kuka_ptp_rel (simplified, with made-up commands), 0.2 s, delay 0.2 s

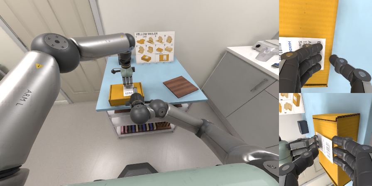R joints 37 22 -57 131 -39 -101 -83, 525 -21 110, 87 4 -49, -49 -1 -87, 27, tips 0 -23 145, 23 21 147, 0 22 147, -23 21 147. L joints 109 -4 -123 53 -70 31 -30, 673 22 89, 9 1 -100, 100 3 9, 14, tips 0 17 145, 23 -15 147, 0 -15 146, -23 -15 146. Torso joints 684. Base. Head -6 47. Camera 132 -9 550, 68 -7 -73, -10 -99 0

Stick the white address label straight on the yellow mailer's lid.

R: PTP_REL {A1 2.52, A2 2.07, A3 -2.94, A4 -1.31, A5 -1.98, A6 2.23, A7 5.24}
L: PTP_REL {A1 0.10, A2 0.20, A3 0.19, A4 0.42, A5 -0.03, A6 -0.19, A7 0.17}
L: GRIP(18.4)
